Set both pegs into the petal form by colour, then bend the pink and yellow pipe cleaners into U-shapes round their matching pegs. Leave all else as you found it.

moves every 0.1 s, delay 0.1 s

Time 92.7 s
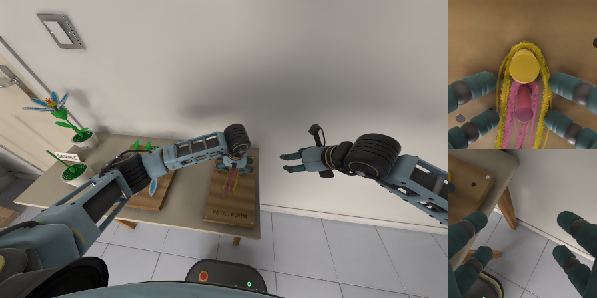C548 R562604329479579558594500534060t519462631i519538631m481538631r481463631e626571243 L513634340502598520599501488038t519527611i519473612m481473612r481527611e441588305 E507548

L510504496501491500500
L508504496501493499500
hold
L501504497501499499500
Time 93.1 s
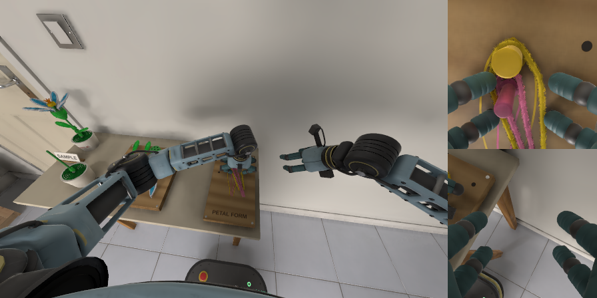C548 R562604329479579558594500534060t519462631i519538631m481538631r481463631e626571243 L516634339500598521600501497038t519527611i519473612m481473611r481527611e444588305 E507548

L497504497500502500500
L493504495500505500500
L490504494500507500500r500504503
L488504493501508500500m500498502
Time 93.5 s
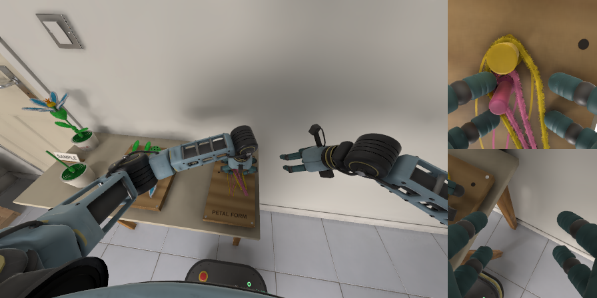C548 R562604329479579558594500534060t519462631i519538631m481538631r481463631e625571243 L516634338501598521600500495038t519527611i519473612m481473611r481527611e441588305 E507548

L488504494501508500500
L490504495501507501500
Lr500503502
hold
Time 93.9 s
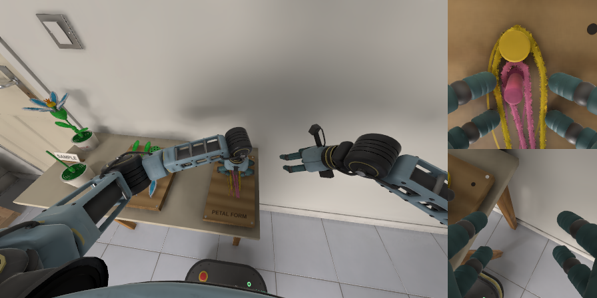C548 R562604329479579558594500534060t519462631i519538631m481538631r481463631e625571243 L513633337503598521599500487038t519527611i519473612m481473612r481528612e438588305 E507548

hold
hold
L497505497t500492498i500508498m500508498r500492498
L496505495t500498499i500503499m500502499r500497499
L497504494t500497499i500504498m500504498r500495498
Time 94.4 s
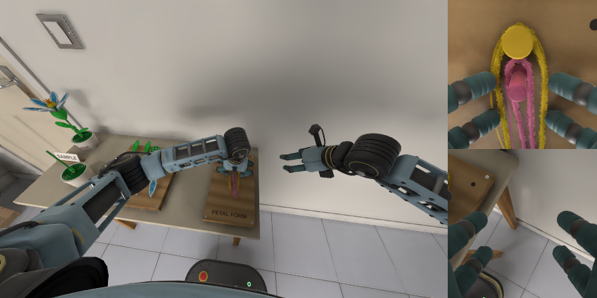C548 R562604329479579558594500534060t519462631i519538631m481538631r481463631e625571243 L513634336503598521599500486032t519524610i519476611m481476611r481525611e437588305 E507548

L497503494t500495497i500506496m500506496r500494496
L498502493m500505497
L498502493r500496498
L498500493i500503499m500503500r500497500
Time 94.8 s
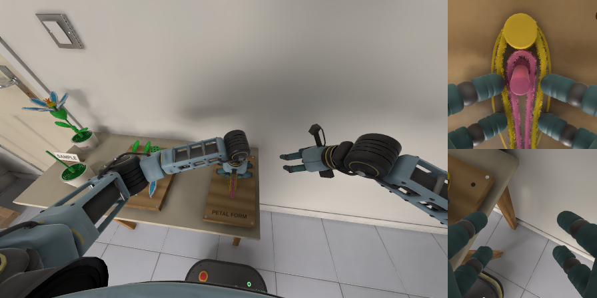C548 R562604329479579558594500534060t519462631i519538631m481538631r481463631e625571243 L512635334502598521599501486021t519519608i519481608m481481607r481519607e437589304 E507548

L498500493t500499500i500502500m500502500
L498500494t500499500i500502500r500498500
L498500494t500501502i500498502m500498502r500501502
Li500498502r500502503
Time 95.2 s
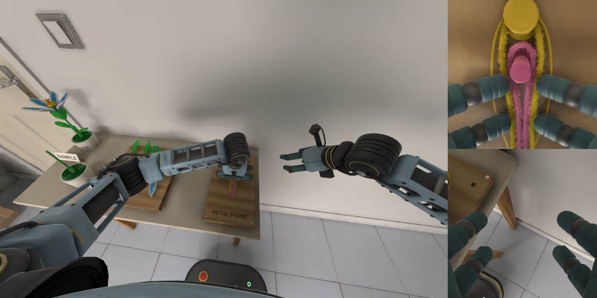C548 R562604329479579558594500534060t519462631i519538631m481538631r481463631e625571243 L512635332502598521599501486017t519517607i519484607m481483607r481517607e436589304 E507548

L499500496m500498503
Lm500498503r500502503
hold
Lm500498502
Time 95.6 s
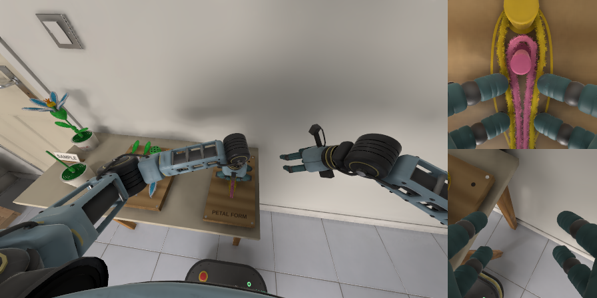C548 R562604329479579558594500534060t519462631i519538631m481538631r481463631e625571243 L512634332502598521599501486021t519518609i519482609m481482609r481518609e436589304 E507548

Lr500502502
L499502498t500509503i500491503m500487504r500513505
L499502496t500521514i500477517m500469518r500532518
L498501495t500530521i500469522m500454521r500547521
L498502494500500500500t500522517r500543519
L497503496m500465511r500535511
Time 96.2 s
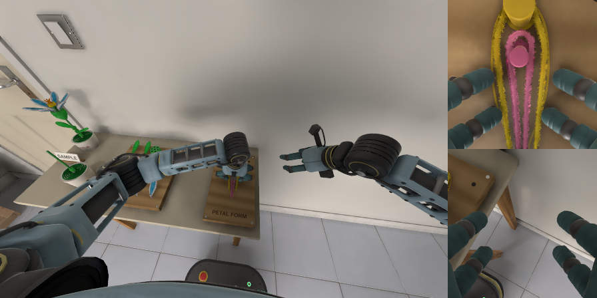C548 R562604330479579558594500534060t519462631i519538631m481538631r481463631e626572244 L512631331503598521599500486067t519542626i519459626m481467625r481533625e436588306 E507548

L499502503500500500500t500500501i500501500m500482502r500518502
L500503504t500494498i500506497m500499499r500506499
L500503504501500500500i500507497m500500497r500504497
Lm500502497r500503497
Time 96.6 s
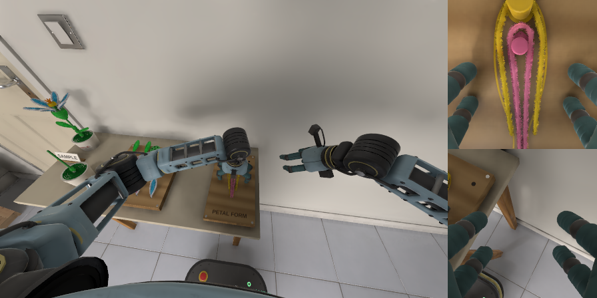C548 R562604330479579558594500534060t519462631i519538631m481538631r481463631e626572244 L512629330503598519599500485073t519544629i519456629m481448631r481549632e436588305 E507548

L500502501t500499499m500504497r500501497
L500501500m500506498r500499498
L500495499m500507498r500498498
L500487499m500507498r500496498
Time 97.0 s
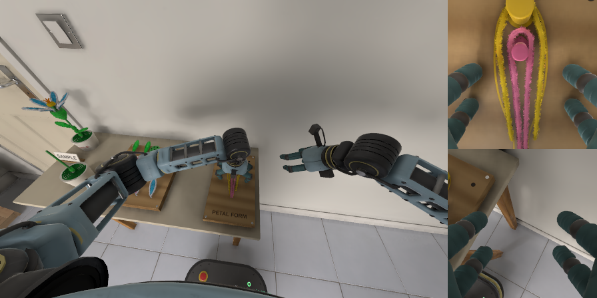C548 R562604329479579558594500534060t519462631i519538631m481538631r481463631e625571243 L512630330503598520599500485068t519542628i519458628m481452628r481549628e436588304 E507548

L498473500502500500500m500505499r500495499
L495461501503502499500m500503500r500495500
L487458503507505498500e482475508
L478460506512509496500e468476504
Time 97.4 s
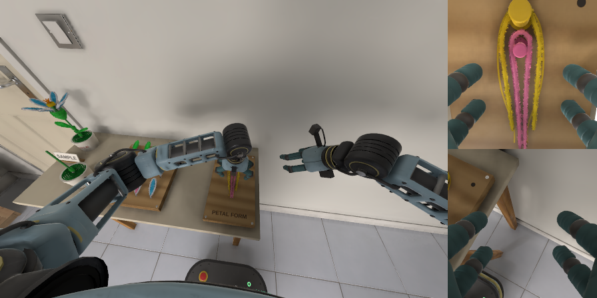C548 R562604329479579558594500534060t519462631i519538631m481538631r481463631e625571243 L511621331504597522599500484068t519542628i519458628m481457627r481544627e435584306 E507548

L471466508515511495500e457478499
L468471508517513495500r500499500
L467473508518513495500
L467474508519514495500
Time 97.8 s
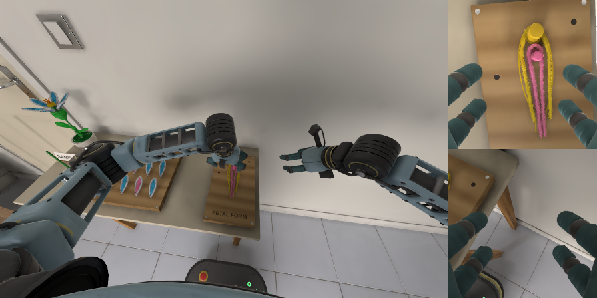C548 R562604329479579558594500534060t519462631i519538631m481538631r481463631e626571243 L503611333513592536596498472068t519542628i519458628m481458627r481543628e420578305 E507548

L467475508518513495500
L469477508517512495500
L474481506513510496500
L481486504510508497500
